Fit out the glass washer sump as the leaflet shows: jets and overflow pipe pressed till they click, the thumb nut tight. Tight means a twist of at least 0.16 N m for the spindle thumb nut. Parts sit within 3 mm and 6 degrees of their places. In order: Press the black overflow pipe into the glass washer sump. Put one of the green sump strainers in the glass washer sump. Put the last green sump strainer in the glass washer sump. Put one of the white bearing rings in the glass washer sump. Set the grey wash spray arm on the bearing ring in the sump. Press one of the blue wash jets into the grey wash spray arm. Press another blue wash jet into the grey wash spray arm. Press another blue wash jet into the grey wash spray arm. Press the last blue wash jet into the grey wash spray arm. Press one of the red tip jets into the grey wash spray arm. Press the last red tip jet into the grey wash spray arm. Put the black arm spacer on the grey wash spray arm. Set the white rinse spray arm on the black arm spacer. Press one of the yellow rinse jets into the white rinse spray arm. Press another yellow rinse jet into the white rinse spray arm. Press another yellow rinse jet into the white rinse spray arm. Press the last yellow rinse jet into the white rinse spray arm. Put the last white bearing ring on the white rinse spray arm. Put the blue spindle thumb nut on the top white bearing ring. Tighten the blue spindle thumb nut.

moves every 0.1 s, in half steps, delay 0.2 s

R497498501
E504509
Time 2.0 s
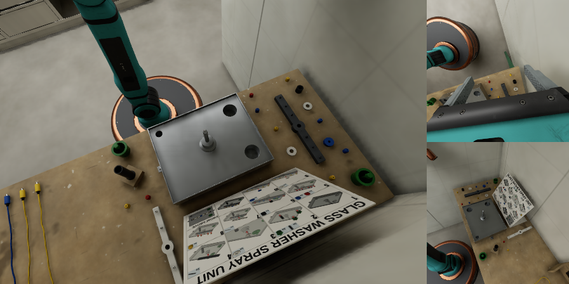C569 R540595428500600500595500530110

E515532
E529564
E544597
E556623
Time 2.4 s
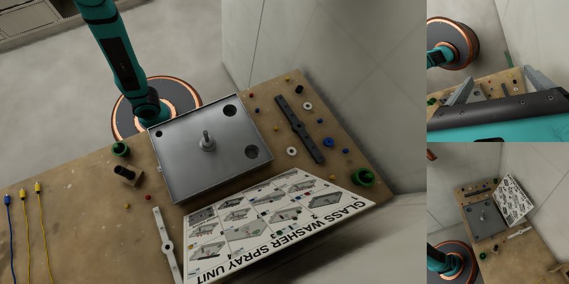C569 R540595428500600500595500530110

E562636
E562635
E555621
E543594
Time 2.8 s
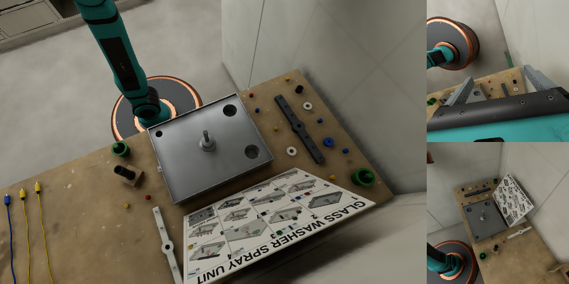C569 R540595428500600500595500530110

E527558
hold
hold
hold
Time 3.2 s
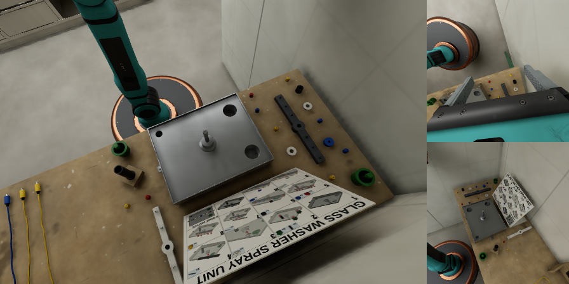C569 R540595428500600500595500530110

hold
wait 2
R487502489
R474506475
R456512453
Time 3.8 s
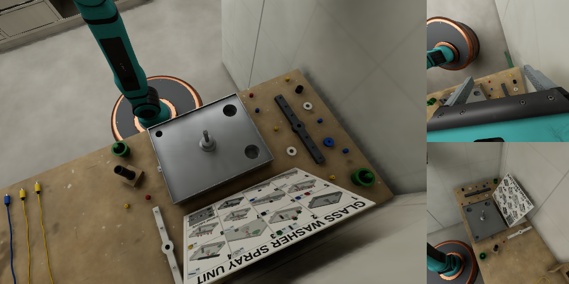C569 R540595428500600500595500530110

R441518435500498500500
R425526418
R415530406498498499460
R408532401498498499460
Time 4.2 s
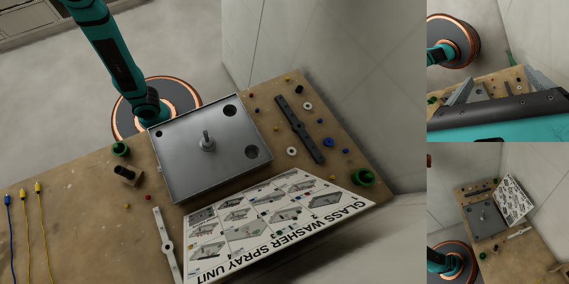C569 R533598419500600501595500531110

R407532398498498499460
R407532398500498500463
R408534396500498500500
R408534397498498499500
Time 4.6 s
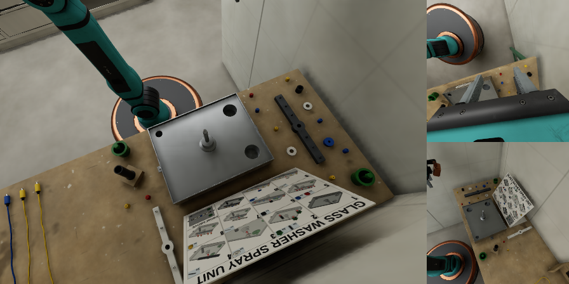C569 R518603402500600501595500532057

R408534397498496499500
R409532397
R407532396
R408532395497498501500
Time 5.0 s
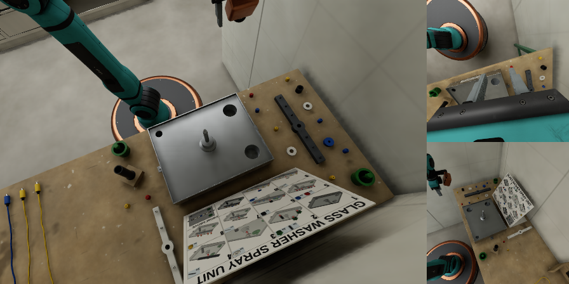C569 R503609385500600501594499533048

R407532397
R408532397497498501500
R408532396
R408534396497498501500
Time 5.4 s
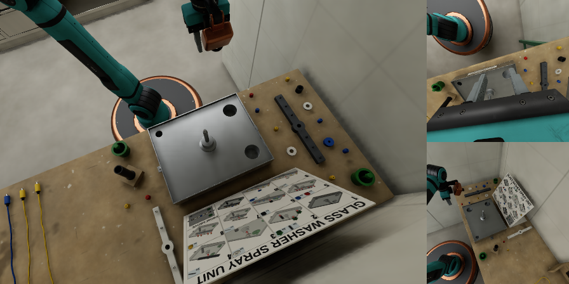C569 R488615367500600501594499534048

R410534397497496501500
R411534396
R409534395
R410532394496498500500
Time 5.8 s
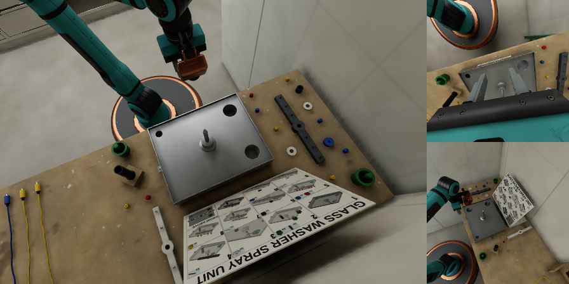C569 R473621349500600501593499536048

R408534394
R408532395497498501500
R408534395497498501500
R410534395497496501500
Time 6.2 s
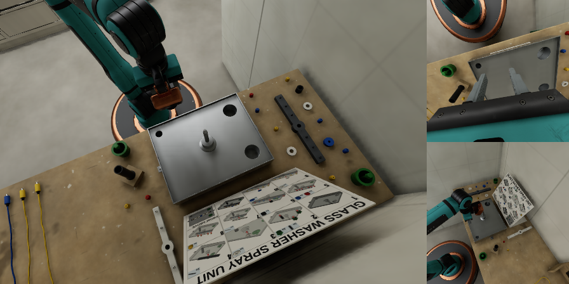C569 R458627332501600501593499537048

R409534395
R409534394
R408534393
R408532393498498504500
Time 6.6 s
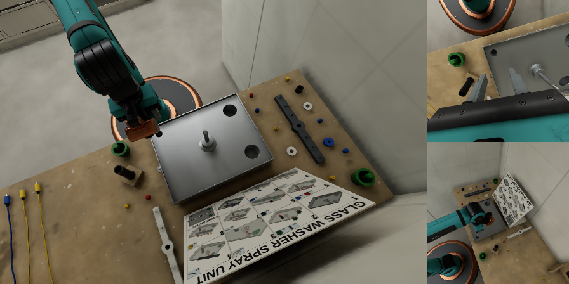C569 R443633314501600501592498538048

R409532395
R415530404499496502500
R426528414
R441520434497498501500
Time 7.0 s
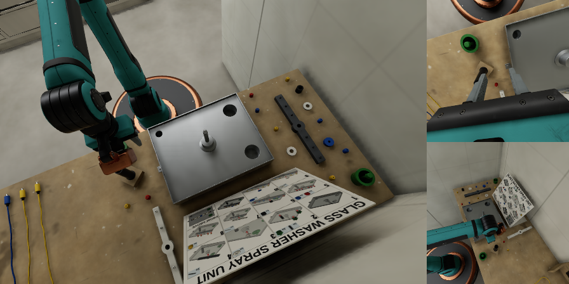C569 R428639296501600501592499539048

R458514451
R475506472
hold
hold
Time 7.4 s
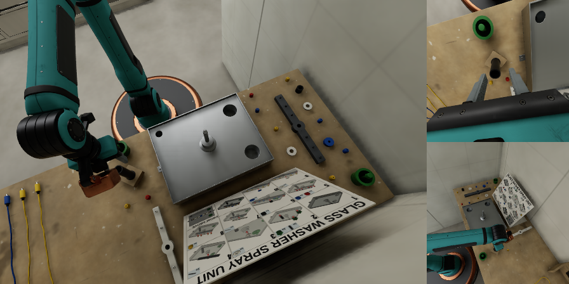C569 R418643286501600500592499540048

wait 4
R501496503
hold
hold
hold
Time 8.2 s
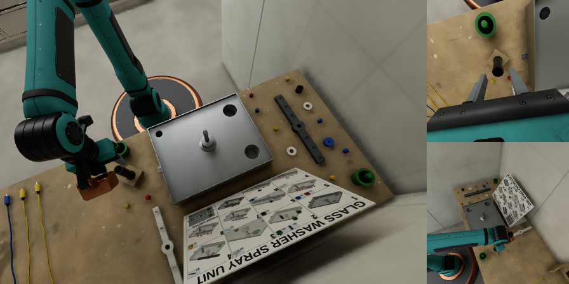C569 R417643284500600500592500540048

R499514502
R498532499
R499556497
R500570496
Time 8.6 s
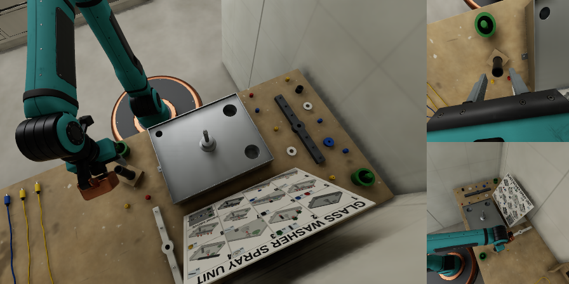C569 R418644285500600500592500540048

R499568497
R499554497
R500532500
hold
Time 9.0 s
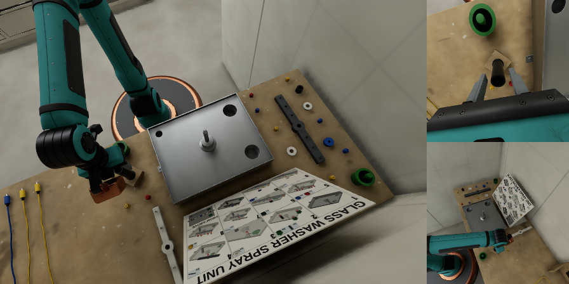C569 R417655284500600500592500540048

hold
R499498502500500500460
R499498502500500500460
R499498502500500500460
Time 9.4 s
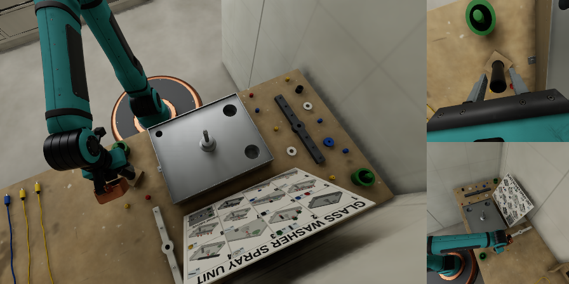C569 R418658283500600500592500540048

R499498502500500500490
R499496502500500500490
R499488502500500500490
R499480502
R499468502
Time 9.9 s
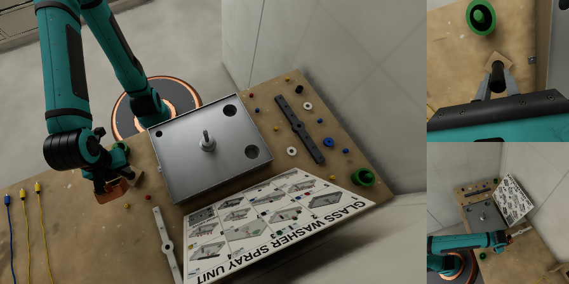C569 R417658283500600500592500540027

R499460502
R501458503
R501462503
R499474502
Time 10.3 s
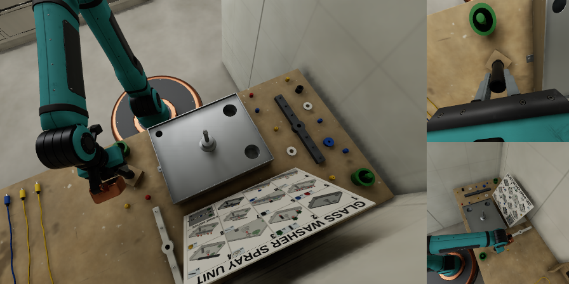C569 R417653283500600500592500540027

hold
hold
hold
hold
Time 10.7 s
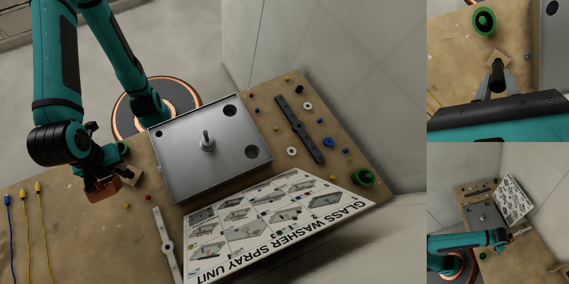C569 R417649284500600500592500540027

R508490512
R515482526
R529472548
R540466568
R553468589
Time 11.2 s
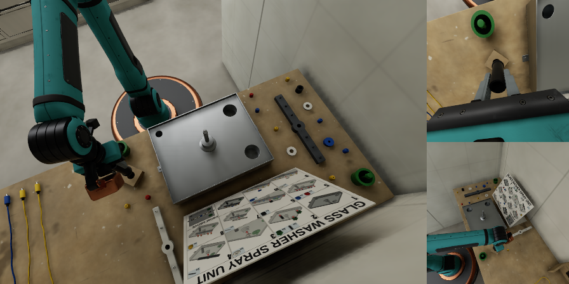C569 R419648286500600500592500540027

R562472603
R567480612
R568486615
R561492605
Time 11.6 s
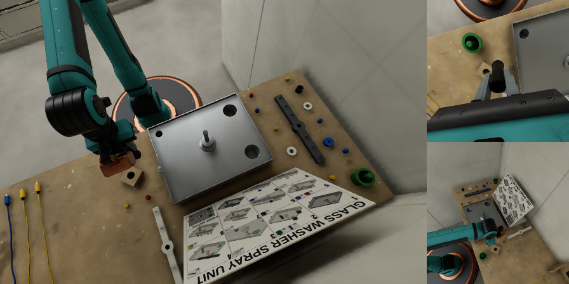C569 R428643300500600500592501540027

R554500591
R538508567
R525514544
R514514524
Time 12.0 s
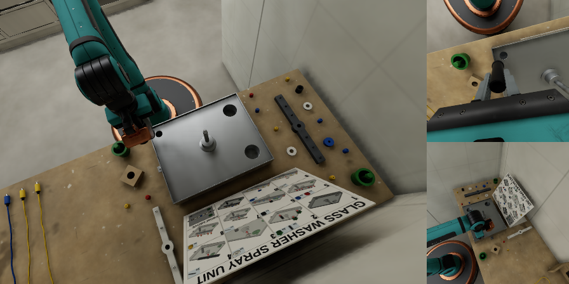C569 R438642317500600499592501540027

R506508511
hold
hold
hold
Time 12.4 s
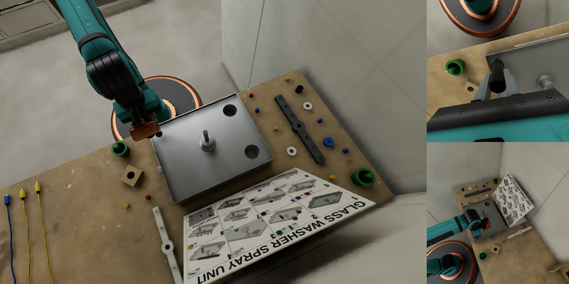C569 R440644321500600500592500540027

R500510500
R501522498
R501536498
R500542500
R500542500
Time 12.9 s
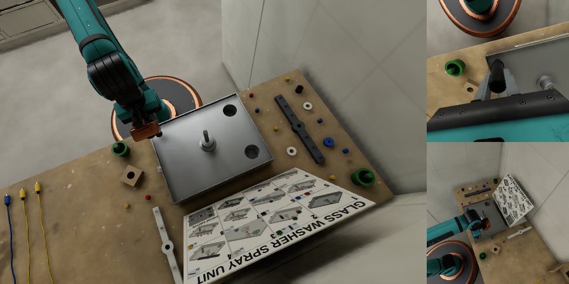C569 R440646321500600500592500540027

R499538502
R499526502
hold
R499510502
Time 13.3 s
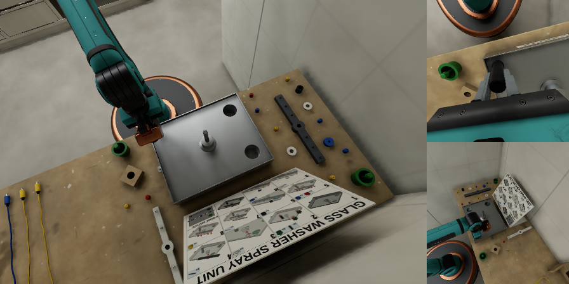C569 R440653321500600500592500540027

hold
hold
R499502502
R499496502
R499494502
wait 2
R499496502
R499498502500500500515
R499498502500500500512
hold
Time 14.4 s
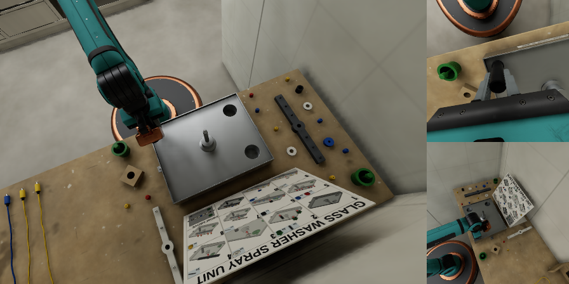C569 R441653321500600500592500540027

hold
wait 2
R499484502
R499464502
R497436501
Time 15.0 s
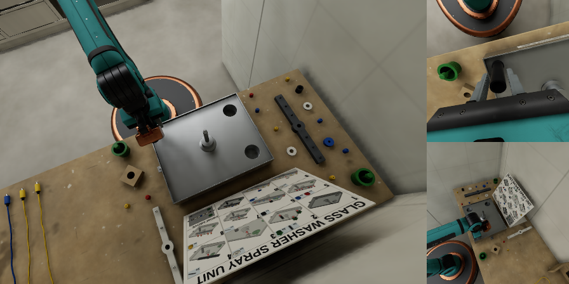C569 R440653321500600500592500540039

R494418499
R486412496
R476424494
R461454489
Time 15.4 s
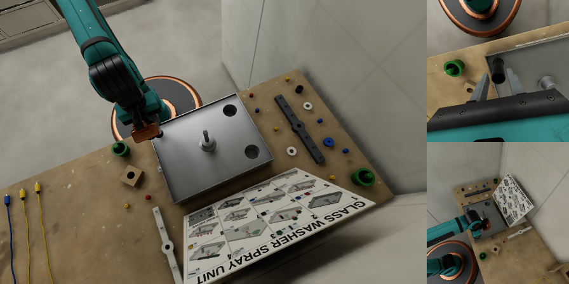C569 R440645321500600500592500540039

R446488483500500500497
R427524477500500500507
R412548472
R400566469499500502500
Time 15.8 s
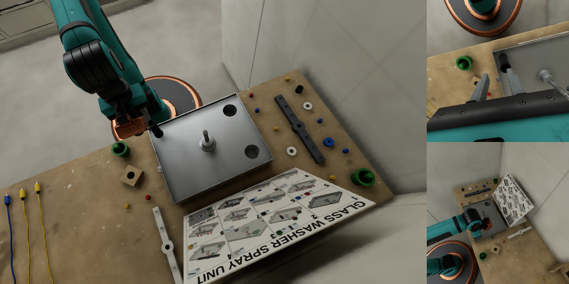C569 R435636319501600500592499540036

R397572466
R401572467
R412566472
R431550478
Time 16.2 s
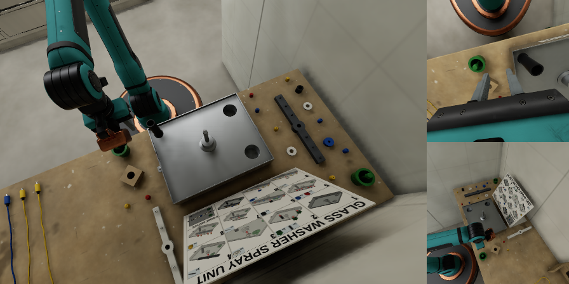C569 R419645313501600500592499540036

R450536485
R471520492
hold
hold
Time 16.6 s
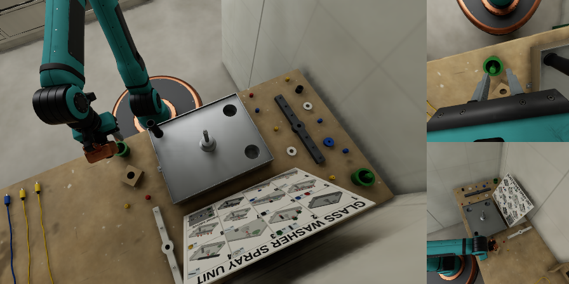C569 R407655309501600500592499540036

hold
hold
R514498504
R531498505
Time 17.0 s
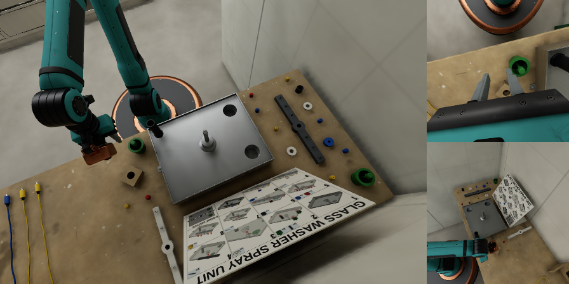C569 R405656309500600500592500540036

R553498508
R567498512
R565498511
R552498510
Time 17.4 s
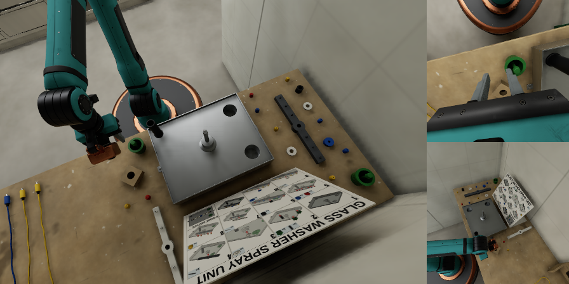C569 R409656309500600500592500540036

R533498506
hold
hold
hold
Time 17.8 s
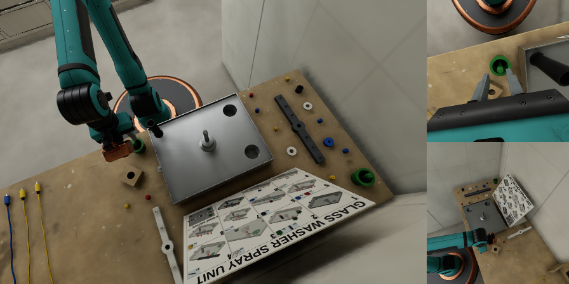C569 R419656310500600500592500540036

hold
R499510502
R499520502
R501536503
R501542503
